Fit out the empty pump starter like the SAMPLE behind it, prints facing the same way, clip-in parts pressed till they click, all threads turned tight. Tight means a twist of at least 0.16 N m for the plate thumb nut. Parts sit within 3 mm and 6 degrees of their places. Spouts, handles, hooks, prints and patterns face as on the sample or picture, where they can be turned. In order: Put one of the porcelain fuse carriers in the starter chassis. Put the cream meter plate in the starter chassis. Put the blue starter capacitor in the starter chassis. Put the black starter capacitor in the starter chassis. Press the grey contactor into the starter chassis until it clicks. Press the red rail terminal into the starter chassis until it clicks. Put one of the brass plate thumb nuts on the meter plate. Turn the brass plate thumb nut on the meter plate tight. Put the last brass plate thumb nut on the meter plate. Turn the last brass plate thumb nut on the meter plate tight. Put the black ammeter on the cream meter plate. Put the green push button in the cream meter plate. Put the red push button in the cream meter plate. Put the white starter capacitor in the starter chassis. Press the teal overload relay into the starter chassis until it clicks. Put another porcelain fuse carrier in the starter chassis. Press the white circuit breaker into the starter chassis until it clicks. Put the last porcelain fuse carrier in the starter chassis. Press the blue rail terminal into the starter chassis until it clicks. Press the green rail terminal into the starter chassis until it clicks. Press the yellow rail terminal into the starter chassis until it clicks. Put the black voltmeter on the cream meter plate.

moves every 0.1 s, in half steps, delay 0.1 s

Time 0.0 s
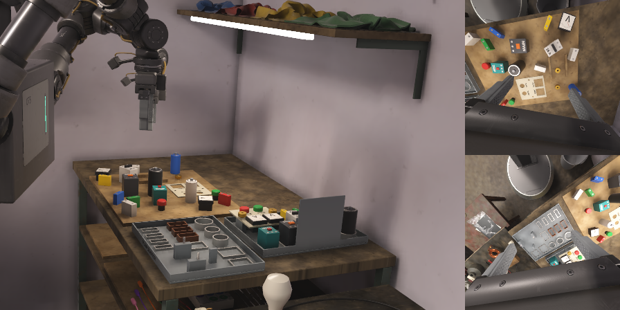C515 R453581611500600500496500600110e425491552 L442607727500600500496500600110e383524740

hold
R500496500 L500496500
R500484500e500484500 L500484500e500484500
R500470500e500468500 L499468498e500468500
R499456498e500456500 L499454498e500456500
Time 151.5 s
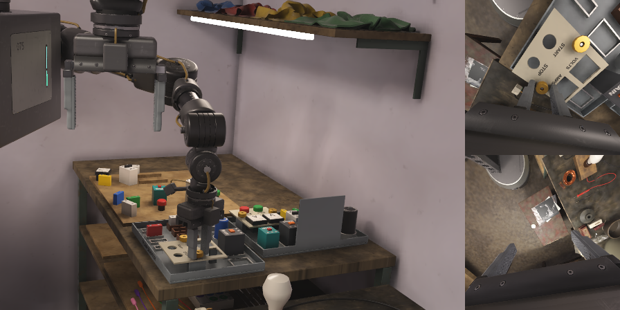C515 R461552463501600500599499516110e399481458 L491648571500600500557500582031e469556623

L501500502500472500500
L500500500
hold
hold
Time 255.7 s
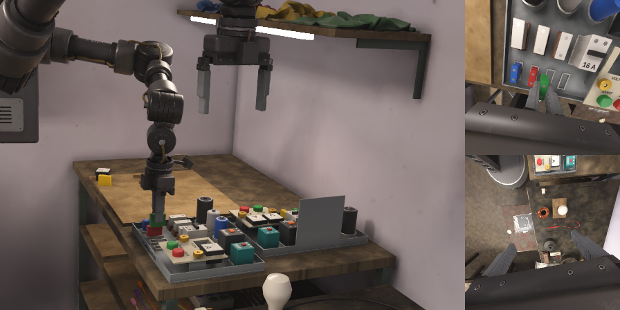C515 R504552513501600500584499554110e449480485 L462646615499600500541501409013e449550670

L505530494
L502520499
hold
hold
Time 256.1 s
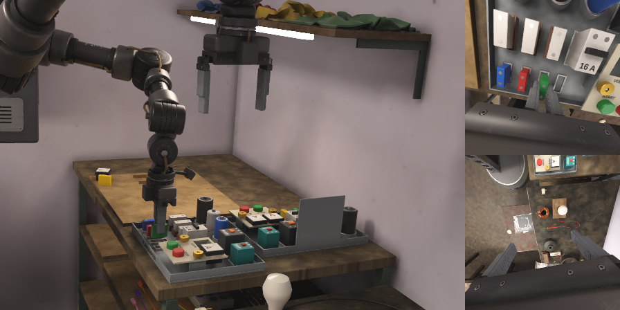C515 R504551514501600500584500554110e449480485 L463652613500600500541500409013e449554665

hold
L498504501
L500510503
L500512503
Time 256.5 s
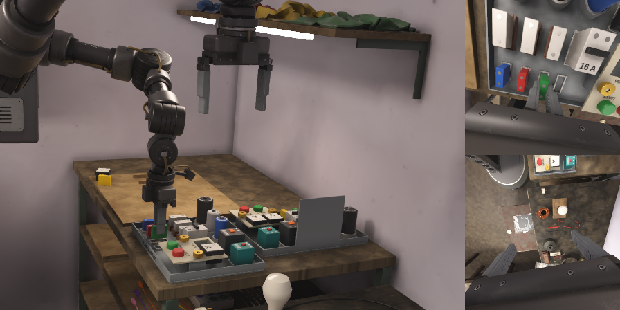C515 R504552513501600500584499554110e449481485 L463652613500600500541500409013e449555665

L500510500
L499508498
L499508498
L500512500
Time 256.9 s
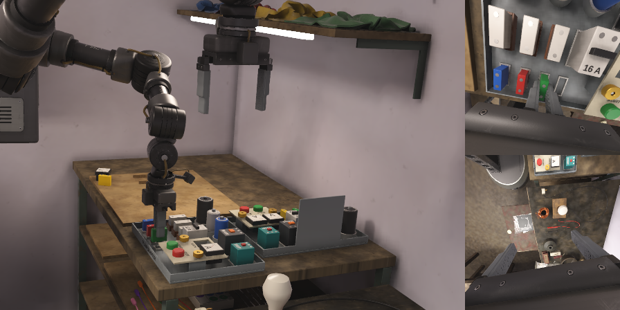C515 R504552514501600500584499554110e449481485 L463654613500600500541500409013e448556665

L500516503
L500520503
L500526503
L500532503
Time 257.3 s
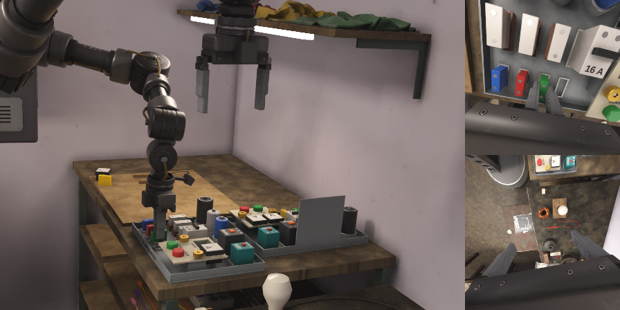C515 R503551513501600500584499554110e449480485 L463655613500600500541500409013e448557665

L500536503
hold
hold
hold
L500522503
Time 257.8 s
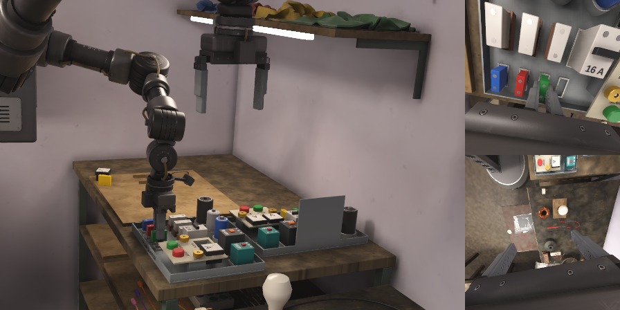C515 R503551513501600500584499554110e449481484 L463656613500600500541500409013e448558664

L498510501
L498504501
L498502501500500500510
L498500501500500500508
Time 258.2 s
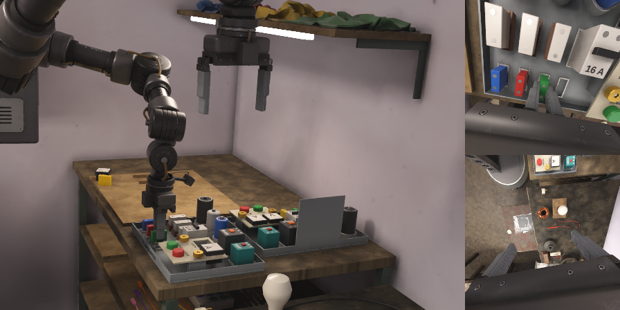C515 R504552514500600500584500554110e449481485 L463656613500600500541500409013e448557665

hold
hold
hold
L500498500
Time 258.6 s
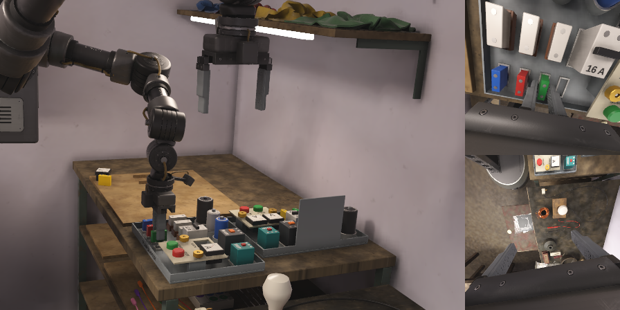C515 R504551514501600500584499554110e449480485 L463656614500600500541500409021e448557665

L500496500
L500488500
L500480500
L500464503
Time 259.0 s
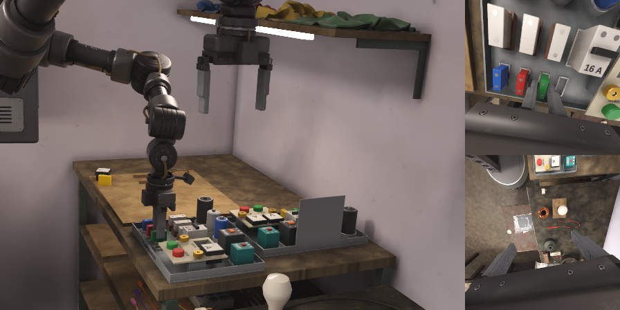C515 R504551514501600500584499554110e449480485 L463654613500600500541500409021e448557665

L494452509500502500500
L485456526500504500500
L475470549500508500509e499470551
L461486577500510500500
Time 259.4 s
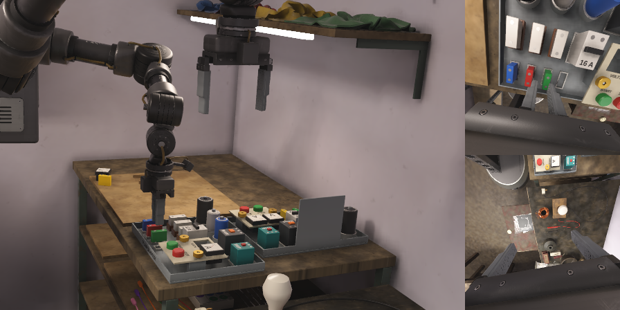C515 R504552513501600500584499554110e449480485 L461646617500600500539500408021e449551669

L449494599500514500500
L440500613500516500500
L440500616500516500500
L438502614501516502500
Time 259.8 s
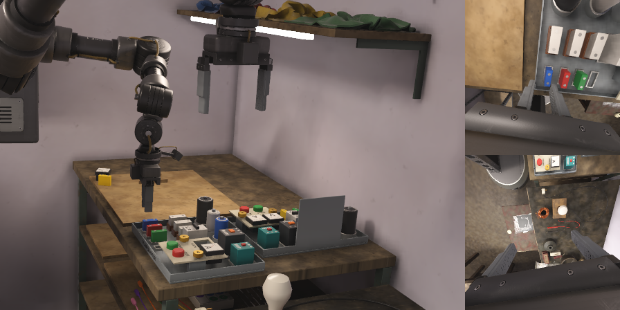C515 R504552514501600500584499554110e449481485 L451644637501600500530499405030e445548688

L438502614501516502500e451486607
L440500613501518502500
L440500616501518502500
L440500616500516500500
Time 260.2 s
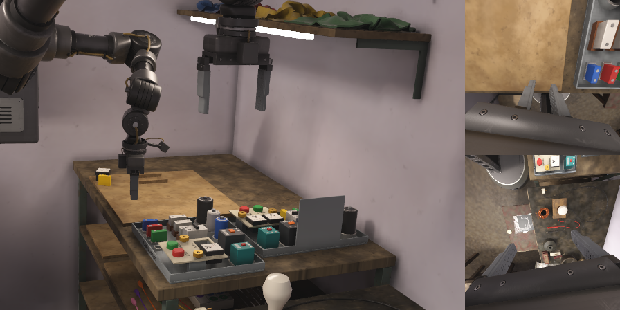C515 R504552514501600500584499554110e449481485 L440644657501600500520500402030e435546710

L438500617500516500500
L440500616500516500500
L440500616501516502500e384490595
L438500614501516502500e376488584
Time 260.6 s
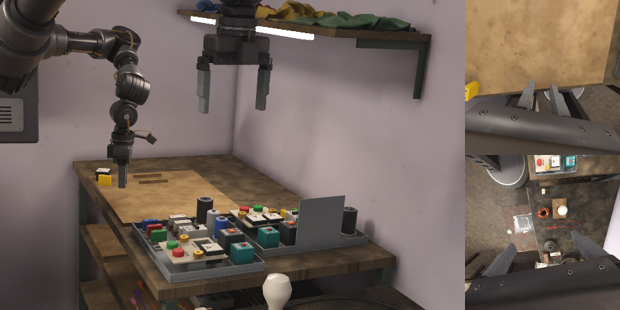C515 R504551514501600500584499554110e449481485 L426644684501600500507500400030e415545733

L437500615501518502500e365486577
L440500613500518500500e351498568
L442502612500516500500e348504555
L448502597500514500500
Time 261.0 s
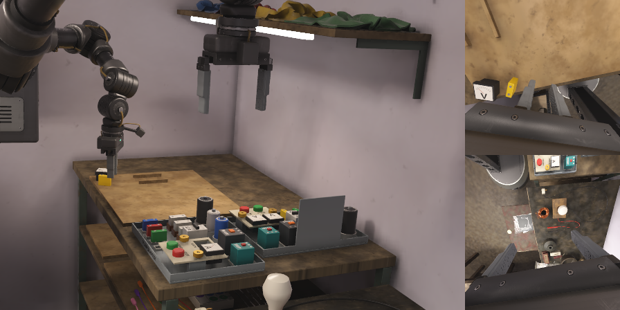C515 R504552514501600500584499554110e449480484 L413644707500600500495500400030e388543749

L459500579500512500500
L476498548
L488498524503504500500
hold
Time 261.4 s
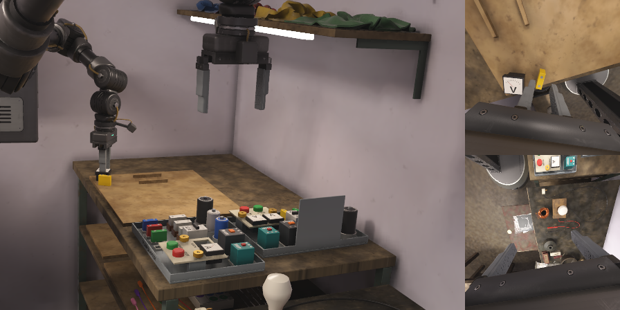C515 R504551514501600500584499554110e449480485 L406644721500600499488499401030e366543754

L500500503
hold
hold
hold
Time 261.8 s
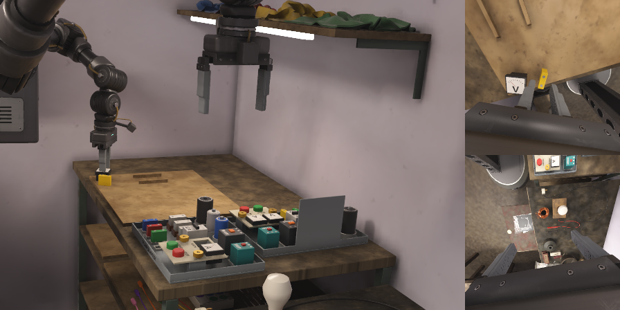C515 R504552514501600500584499554110e449480485 L406644722500600500487500401030e365543754

L502506499500502500500
L502512499
L501526502500502500500
L498536501
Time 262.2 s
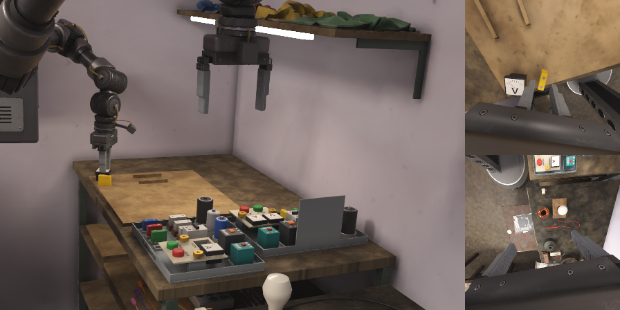C515 R504552514501600500584499554110e449480485 L406646722500600500486501401030e366544754

L500538500
L500530500
L500520500
L499510498500500500470
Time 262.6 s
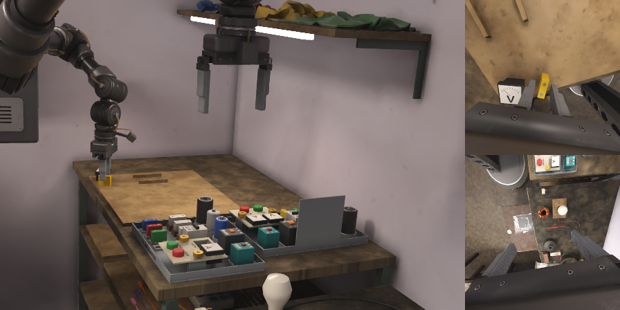C515 R504551514501600500584499554110e449480485 L406653722500600500486500401030e368547753

hold
hold
hold
hold
